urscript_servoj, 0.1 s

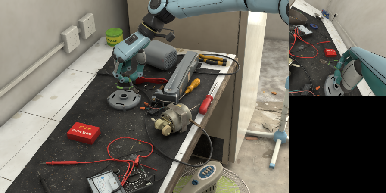R joints -36 20 27 60 46 57 -81, 800 566 125, -1 12 -99, -10 99 12, 0, tips 21 44 128, 23 65 131, 8 54 75, -12 51 67, -26 50 60. Camera -266 855 838, 78 -25 -58, -35 -94 -6
servoj([-0.6237, 0.3566, 0.4737, 1.0555, 0.8042, 0.9862, -1.4206])
rq_move(255)
set_thumb([0.021, 0.044, 0.128])
set_index([0.023, 0.065, 0.131])
set_middle([0.008, 0.054, 0.075])
set_ring([-0.012, 0.051, 0.067])
set_little([-0.026, 0.050, 0.060])

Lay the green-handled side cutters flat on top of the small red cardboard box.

servoj([-0.6907, 0.5622, 0.3760, 0.8512, 0.7954, 1.1592, -1.4614])
set_thumb([0.023, 0.061, 0.119])
set_index([0.025, 0.047, 0.119])
set_ring([-0.012, 0.052, 0.067])
